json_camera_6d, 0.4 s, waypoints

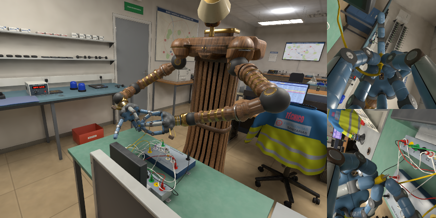R -132 99 942, 55 59 -59, 3 69 72, 27, tips 0 -24 163, 141 0 162, 0 23 163, -142 0 161. L -115 88 953, -99 11 -8, 8 1 -100, 5, tips 0 13 176, 15 -1 175, 2 -12 176, -10 3 175. Base. Camera 661, 5 -95 -30
{"right": {"position": [-0.132, 0.099, 0.942], "rotation": [-0.832, 0.417, -0.366, 0.029, 0.691, 0.722], "gripper": 0.027, "thumb": [0.000, -0.024, 0.163], "index": [0.141, 0.000, 0.162], "middle": [0.000, 0.023, 0.163], "ring": [-0.142, 0.000, 0.161]}, "left": {"position": [-0.115, 0.088, 0.953], "rotation": [0.105, 0.994, 0.020, 0.083, 0.011, -0.996], "gripper": 0.005, "thumb": [0.000, 0.013, 0.176], "index": [0.015, -0.001, 0.175], "middle": [0.002, -0.012, 0.176], "ring": [-0.010, 0.003, 0.175]}, "base": [0.000, 0.000, 0.000]}

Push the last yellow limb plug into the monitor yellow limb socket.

{"right": {"position": [-0.134, 0.096, 0.945], "rotation": [-0.833, 0.417, -0.364, 0.030, 0.691, 0.722], "gripper": 0.024, "thumb": [0.000, -0.022, 0.163], "index": [0.145, 0.000, 0.158], "middle": [0.000, 0.022, 0.163], "ring": [-0.147, 0.000, 0.156]}, "left": {"position": [-0.116, 0.088, 0.953], "rotation": [0.105, 0.994, 0.019, 0.085, 0.010, -0.996], "gripper": 0.000, "thumb": [0.000, -0.006, 0.163], "index": [-0.012, 0.000, 0.156], "middle": [0.000, 0.018, 0.154], "ring": [0.017, 0.000, 0.155]}, "base": [0.000, 0.000, 0.000]}
